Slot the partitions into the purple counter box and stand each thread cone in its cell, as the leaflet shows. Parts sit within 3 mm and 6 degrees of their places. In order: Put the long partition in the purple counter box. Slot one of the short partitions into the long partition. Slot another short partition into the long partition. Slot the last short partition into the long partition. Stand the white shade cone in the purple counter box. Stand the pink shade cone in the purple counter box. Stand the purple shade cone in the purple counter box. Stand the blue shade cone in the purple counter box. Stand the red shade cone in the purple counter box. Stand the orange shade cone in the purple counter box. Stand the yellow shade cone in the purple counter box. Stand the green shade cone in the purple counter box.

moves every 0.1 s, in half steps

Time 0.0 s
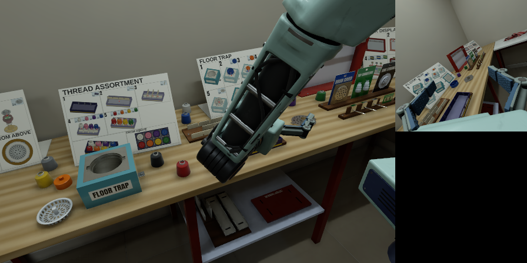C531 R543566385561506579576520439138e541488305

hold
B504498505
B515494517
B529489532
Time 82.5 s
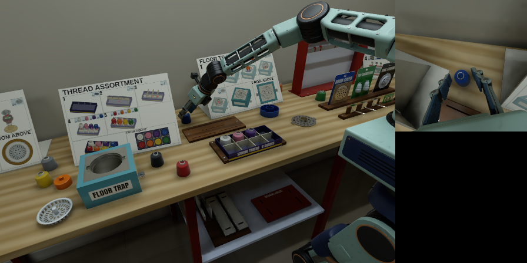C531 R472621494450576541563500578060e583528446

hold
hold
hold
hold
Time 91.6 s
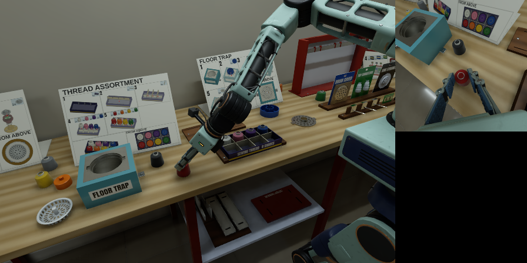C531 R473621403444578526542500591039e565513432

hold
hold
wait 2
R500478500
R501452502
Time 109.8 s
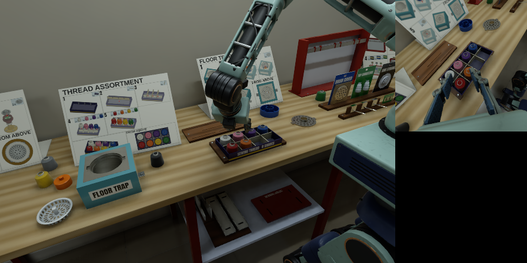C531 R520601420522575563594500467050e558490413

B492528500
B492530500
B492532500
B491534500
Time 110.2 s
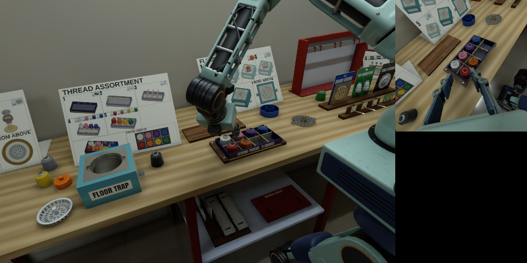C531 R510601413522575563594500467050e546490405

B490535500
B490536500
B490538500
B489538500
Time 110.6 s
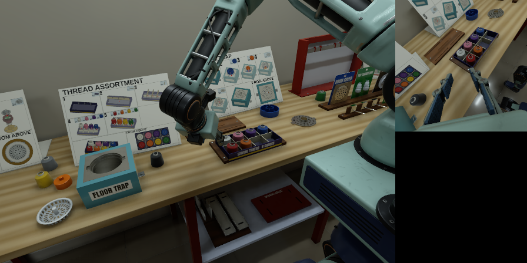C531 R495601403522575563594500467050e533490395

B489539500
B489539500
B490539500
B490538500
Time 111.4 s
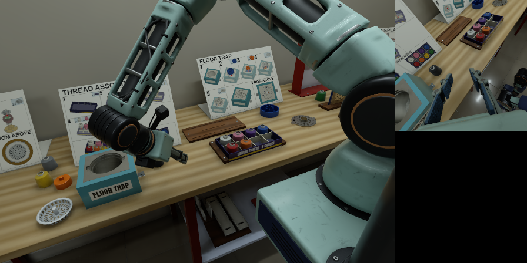C531 R467601382522574563594500467050e505490375

B491533500
B492531500
B492529500
B492527500
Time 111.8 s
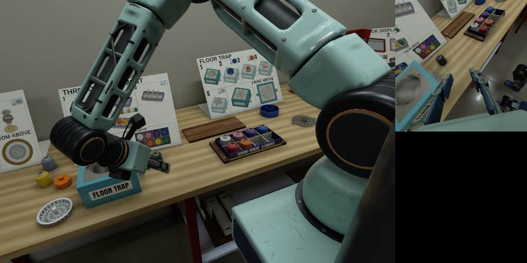C531 R457601375522574563594500467050e493490367

B493524500
B494521500
B495519500
B496516500
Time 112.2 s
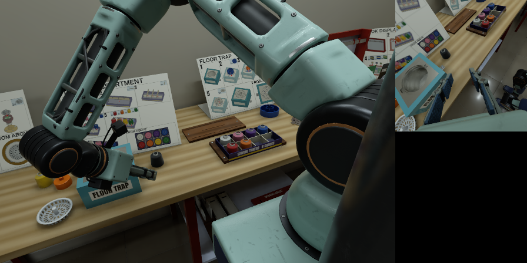C531 R448601369522574563594500467050e485490361

B497513500
B498510500
B498507500
hold
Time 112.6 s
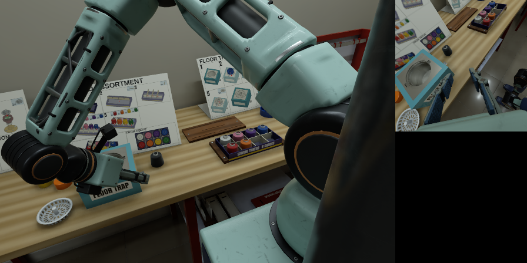C531 R444601366522574563594500467050e481490358

hold
hold
hold
hold
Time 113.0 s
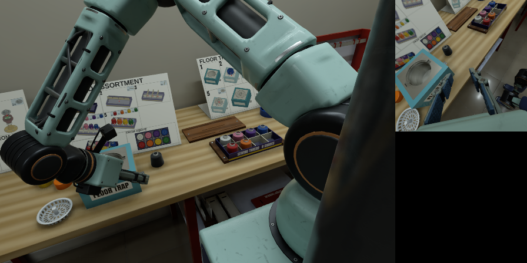C531 R444601365522574563594500467050e481490358

R481498498500492500518
R458498495500482500500
R438496494500472500500
R424496498500466500500
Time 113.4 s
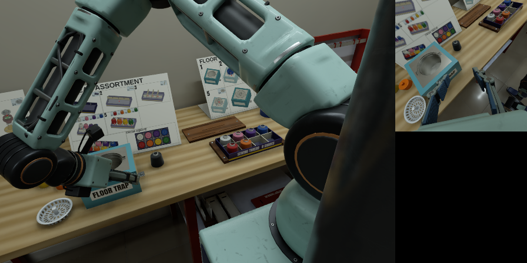C531 R435601365514574565598500479068e479490356

R413496503500462500500e488510497
R409496508501460502500e492510502
R407496513501458502500e497508504
R407496519501458502500
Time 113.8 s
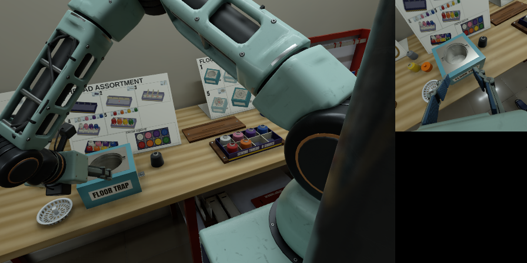C531 R413600367493574566599499512068e477492356

R406496526501458502500
R409496532499456503500
R411498537499456503500
R413498541501458502500e513518527
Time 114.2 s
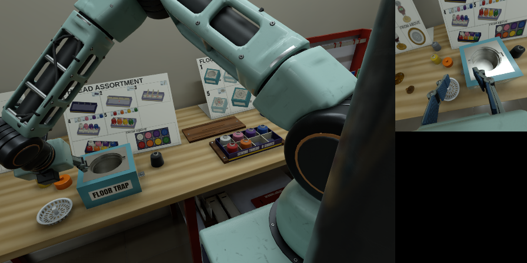C531 R394599374472574561591499542068e477494358

R414500543500456500500
R417500545499456503500
R418498552499458503500
R419498553499458503500
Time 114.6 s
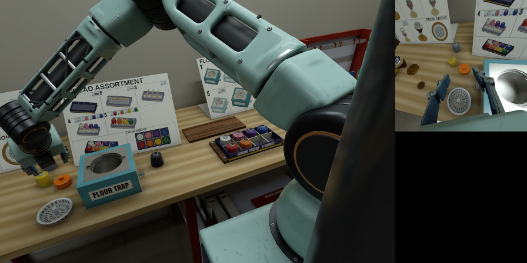C531 R375599384455575549573499568068e479499363

R420504555499458503500e507542530
R423508554501460502500e500554529
R433522547501468502500
R445536539500476504500
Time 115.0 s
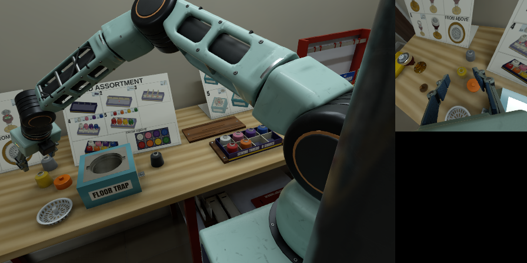C531 R361602393445575537555499584068e478510368

R462542527500486504500
R475538518501494502500
R486528507
R495518503
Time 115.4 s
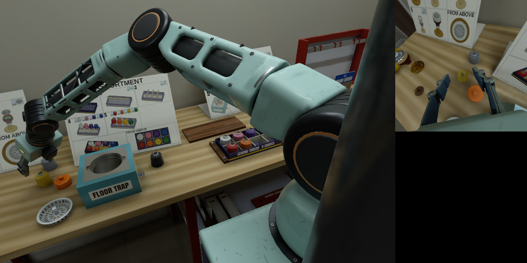C531 R355610397442575533549500587068e474520368

R499508503
hold
hold
R495514503
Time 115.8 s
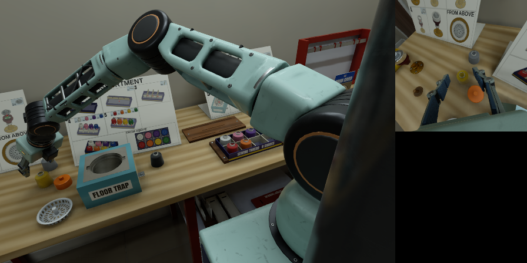C531 R355611398442574533549500587068e474520368

R490530507498500501500
R487540506
R487536506
R489530505
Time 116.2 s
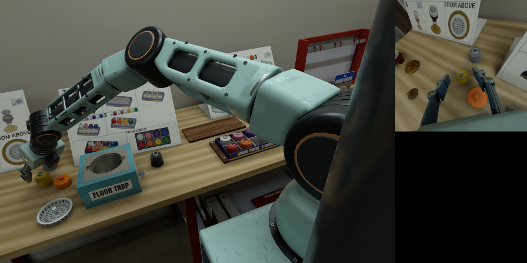C531 R352619399442575532549500587068e471527367

R492522506
R495510504
hold
R500500500
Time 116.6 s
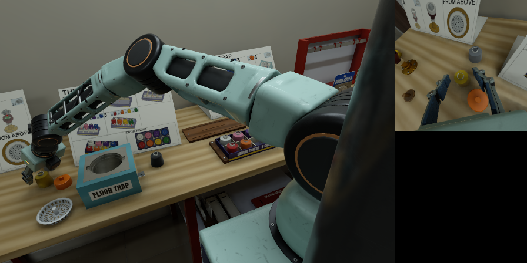C531 R351621400442575533549500587068e470530366

R500500500501500502462
hold
R500500500500500500500
hold
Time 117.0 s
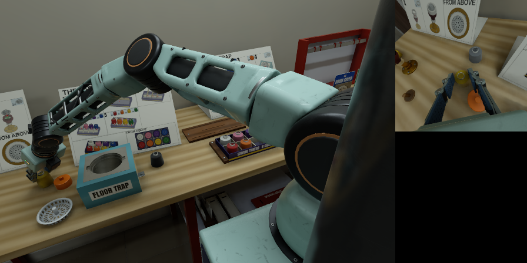C531 R351621400441574533549501587040e470530366

hold
hold
hold
hold
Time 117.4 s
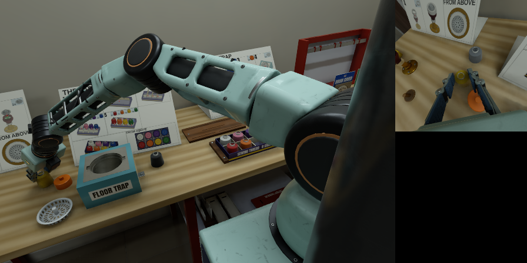C531 R351621400441574533549501587040e470530366

R500476500e507490506
R502450499e513474509
R509424500
R521416503500504500500
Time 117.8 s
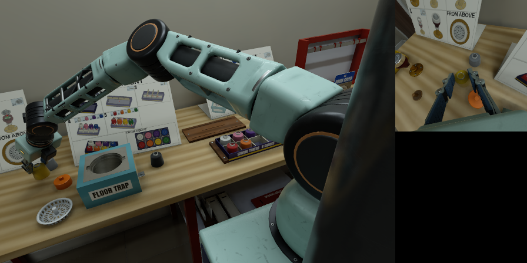C531 R353609400441574533550500587040e473524368

R546416509500510500500
R572426513499516498500e552414513
R591438515499520498500e561416511
R599450518499522498500e563422508
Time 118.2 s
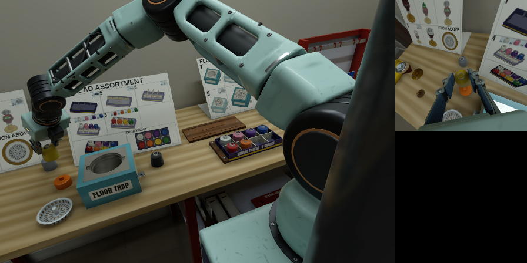C531 R366595402445574539558500581040e483505370

R599462518499522498500
R602468519499522498500
R604476520499522498500e560442496
R609482520499524498500e562448495
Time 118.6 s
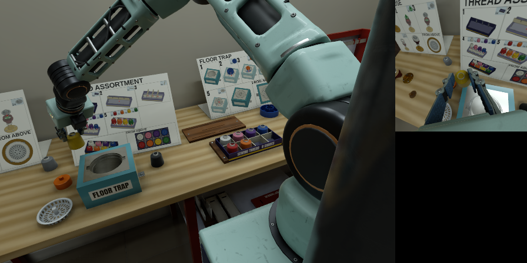C531 R391587406453574549572500569040e497491370

R610488519499524498500e557454491
R610494519499524498500e555456490
R612500523499524498500e552462489
R612504523499524498500e550466488
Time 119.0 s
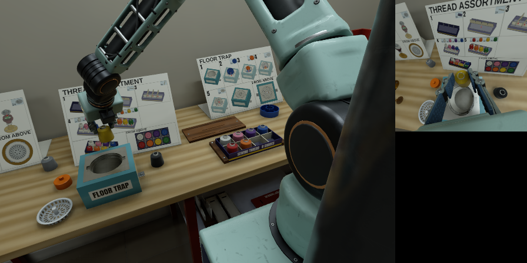C531 R415586411462574556583500556040e509481368

R613506520499526498500e550470488
R613506520499526498500
R613510520499524498500
R611512521500524500500
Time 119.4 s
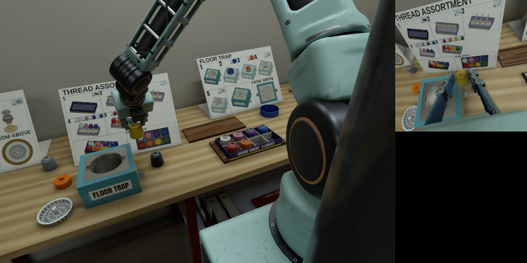C531 R436587414471574561591500542040e520475365

R613512520499524498500e545484492
R614512522499524498500
R609512522500524500500
R609514520500524500500
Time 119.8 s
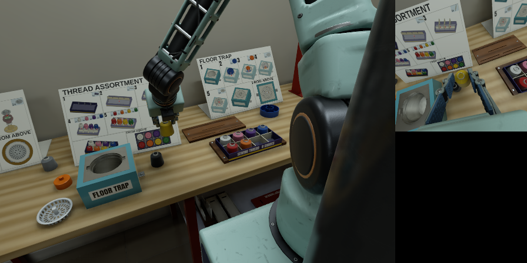C531 R464590419484574565597501524040e530471363

R610514519499524498500e540492490
R613514520499524498500e542494491
R610514519499524498500e540496492
R609514520499524498500
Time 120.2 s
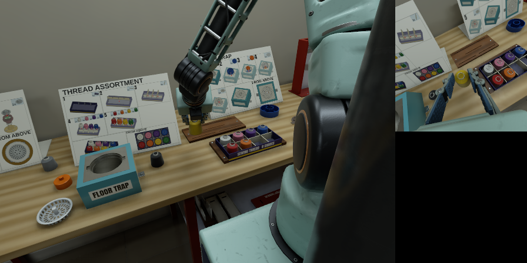C531 R488593423496574567600500506040e539470361

R609514520500524500500
R610516519500524500500
R610516519500522500500
R610518519499522498500e544508499
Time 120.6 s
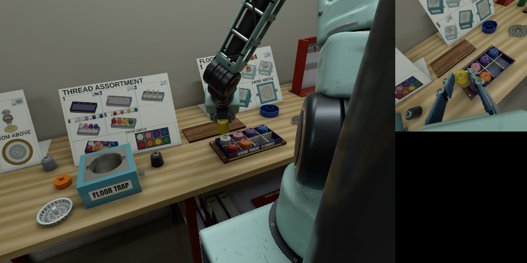C531 R512596427507575566599501489040e548470359

R610518517499524498500e545512501
R608520518502524499500
R601524517502522499500
R592530517500520500500
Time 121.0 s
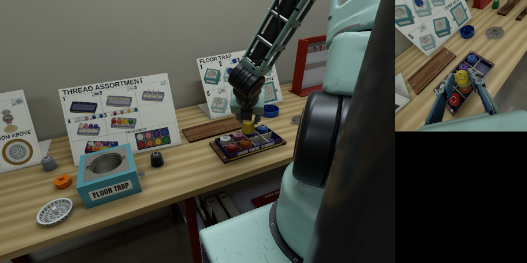C531 R535601431518574564596500472040e557473359

R569536512499514498500
R540538505499508498500
R517530503502504499500
R504518500
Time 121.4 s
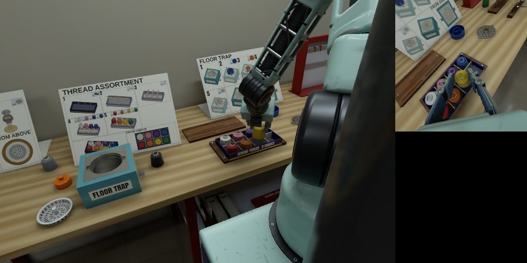C531 R543608432522574563594500467040e562479364

R502508499
R500504500
hold
hold
hold
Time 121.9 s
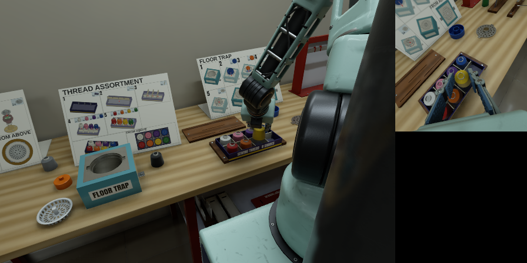C531 R543609432522574563594500467040e563480365

R498512496
R499528494
R498538496
R500538500e514538525
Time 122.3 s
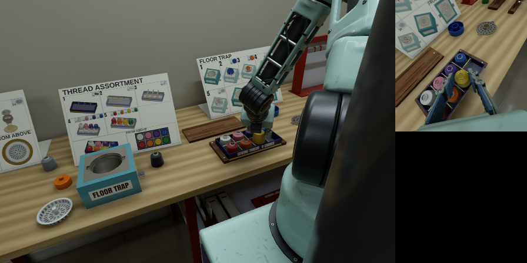C531 R543613432522574563594500467040e564485368

R500532500e514536520
R502522499
R502512499
hold
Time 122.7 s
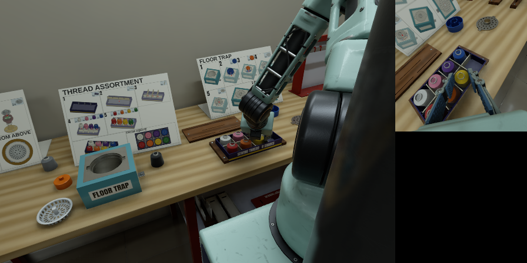C531 R543619431522574563594500467040e566490371

hold
R500500500500500500510
hold
hold
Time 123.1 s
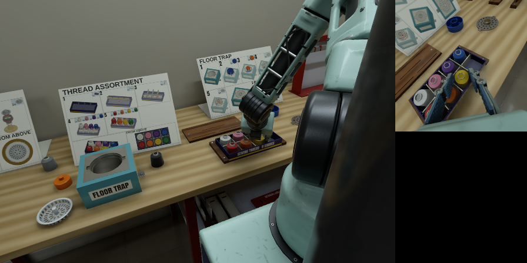C531 R543620431522574564594500467050e566491371

hold
hold
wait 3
R500486500
R500470500
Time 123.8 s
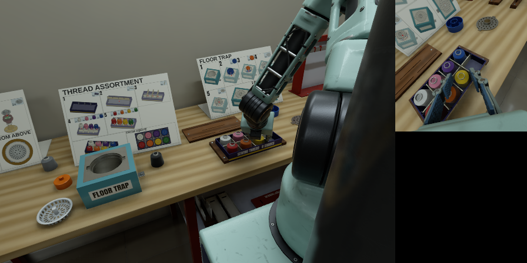C531 R543618432522574563594500467050e566489371

R500458500
R500458500
R500464500
R498472501
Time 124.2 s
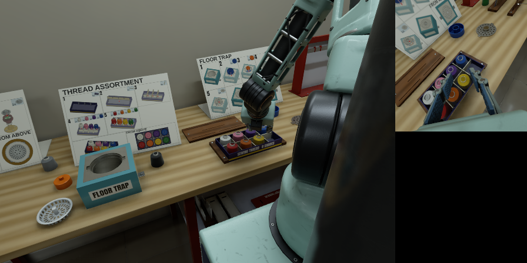C531 R543610431522574563594500467050e563481365

R500484500
hold
hold
hold
B500499500
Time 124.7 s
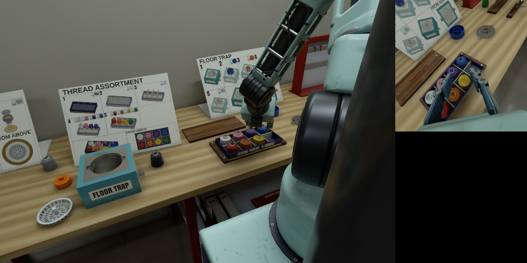C531 R543608431522574563594500467050e563479363

B501496500
B502492500
B503487500
B503483500
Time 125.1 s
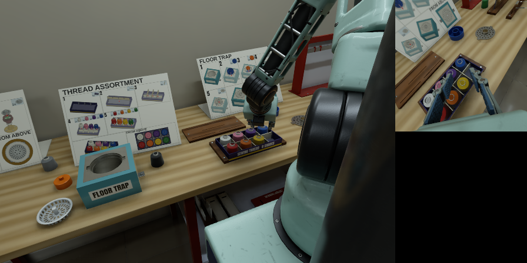C531 R546608433522574563594500467050e565479365

B504480500
B505476500
B506473499
B506470499
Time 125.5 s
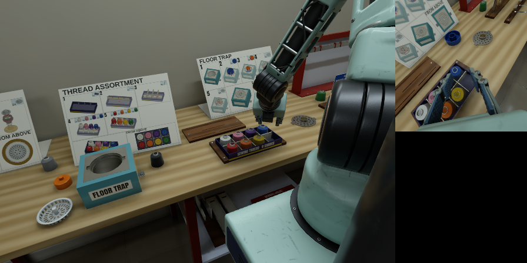C531 R555608439522574563594500467050e574479371

B507468500
B507466500
B508464500
B508462500
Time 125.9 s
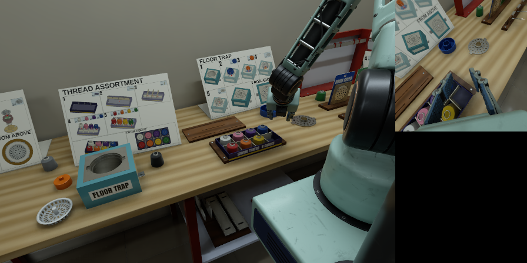C531 R567608447522574563594500467050e587479379

B508462500
B508463499
B508463499
R498500501 B508463500
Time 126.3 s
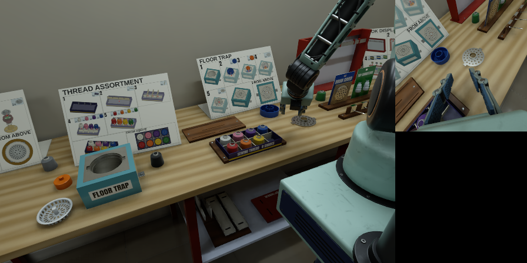C531 R580608455522574563594500467050e602479388

B507464500
B507466500
B506469500
B506471500
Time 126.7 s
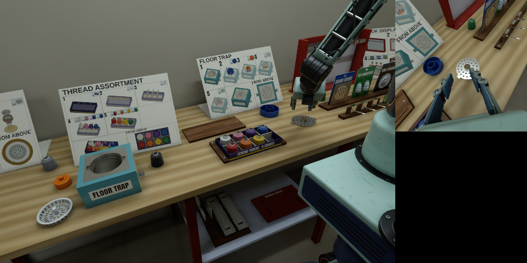C531 R595608464522574563594500467050e614479396

B506474499
B505478499
B504482500
B503485500
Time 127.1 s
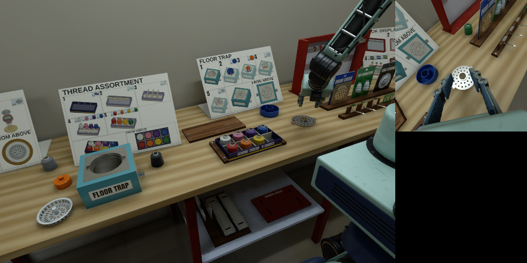C531 R604608470522574563594500467050e623479401

B502489500
B501493500
hold
hold
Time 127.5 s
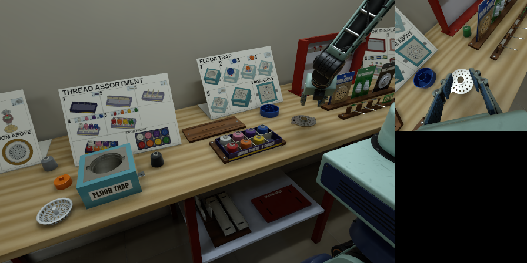C531 R607608471522574563594500467050e626479403

R499500503500500500518
R503498521500506500500
R508498540500512500500
R514498562498518501500
